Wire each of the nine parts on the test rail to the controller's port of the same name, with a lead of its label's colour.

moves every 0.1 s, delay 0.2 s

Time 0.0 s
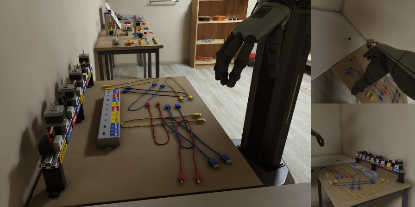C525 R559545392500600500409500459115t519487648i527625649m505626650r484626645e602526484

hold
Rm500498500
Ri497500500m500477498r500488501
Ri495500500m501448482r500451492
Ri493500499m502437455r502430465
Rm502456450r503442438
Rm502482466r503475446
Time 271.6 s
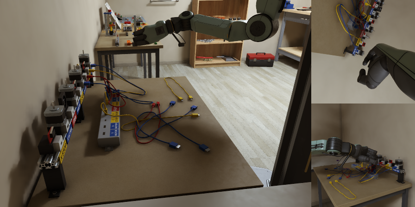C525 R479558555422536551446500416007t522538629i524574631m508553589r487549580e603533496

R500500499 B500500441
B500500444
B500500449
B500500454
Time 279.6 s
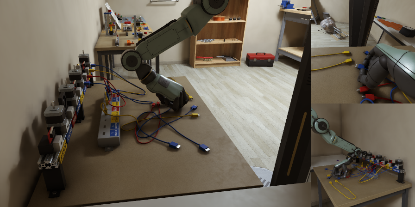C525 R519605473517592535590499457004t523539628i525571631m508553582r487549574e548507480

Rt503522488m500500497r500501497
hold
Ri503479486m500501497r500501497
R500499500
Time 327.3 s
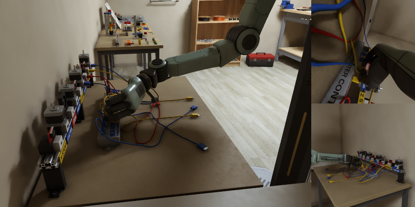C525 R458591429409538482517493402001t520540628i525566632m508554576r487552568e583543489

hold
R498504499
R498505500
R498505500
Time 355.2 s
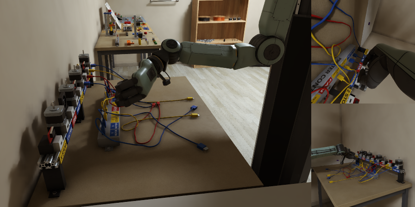C525 R468577430409541489513504401007t522538629i524575630m508553589r487548580e599548471

R512500506 B513500500
R510500505 B512500500
R508499505 B510500500
R506500504 B508500500
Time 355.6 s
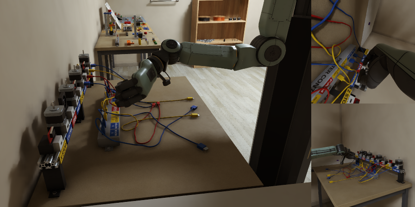C525 R468578430409541490513504401007t522538629i524575630m508553589r487548580e599549468

R504500502 B505500500
hold
hold
R501500500t500499500i500501500
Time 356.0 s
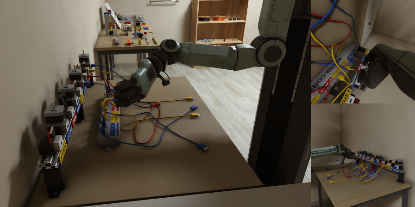C525 R467578430409541490513504401007t522538629i524575630m508553589r487548580e599549467

R505501498499501497500t500496500i499503500
R510502496497502492500
R516503493495504487500
R522504490494506483500i500501500
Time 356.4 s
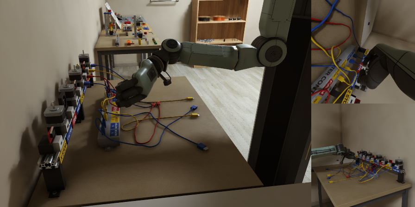C525 R469578429411544490512502401010t522535629i523577631m508553589r487548580e600549467

R526505488494507480500
R528506487493508478500
R530507487493509476500
R531507486493510474500
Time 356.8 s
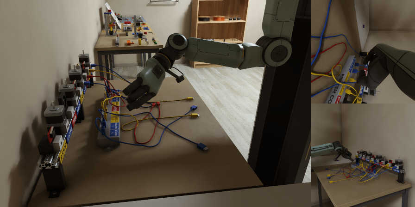C525 R480581425425566493502491400013t522534629i523579631m508553589r487548580e603549467

R532507486493510474500
R533509486492511473500
R533510486492511473500
R533510485493511473500
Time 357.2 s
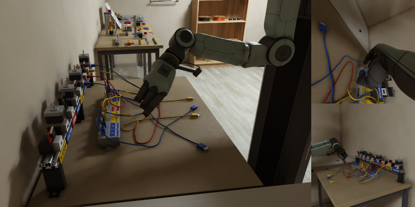C525 R495585419454589494482484403013t522534629i523579631m508553589r487548580e606549468

R533510485493511473500
R532512486492511472500
R531514487493510473500
R530515487494509475500
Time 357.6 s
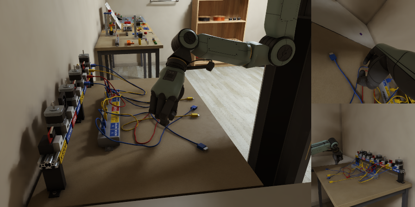C525 R512590413492599489459487410013t522534629i523579631m508553589r487548580e607548468

R526514489495508479500
R520512492496507484500
R513508495497505489500
R507504497498503494500
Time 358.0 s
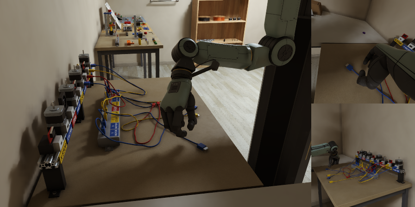C525 R525597407525595480444497417013t522534629i523579631m508553589r487548580e607548469

R502502499
hold
R500500500
hold
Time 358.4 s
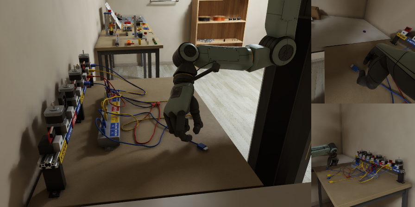C525 R528598406531592477441500420013t522534629i523579631m508553589r487548580e608548469

hold
R501500499
R504502497501499501500
R508505494502499502500
R510506493502499502500
R510506493502500502500
R507510494
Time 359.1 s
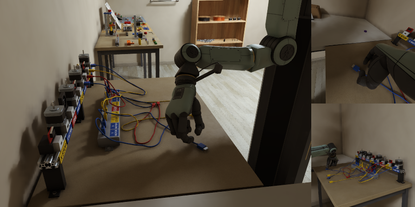C525 R530599405530593478441500419013t522534629i523579631m508553589r487548580e609548470

R504512496t500502500i500498500
R502510498t500505500i500495500
R501506499
R500502500i501495500
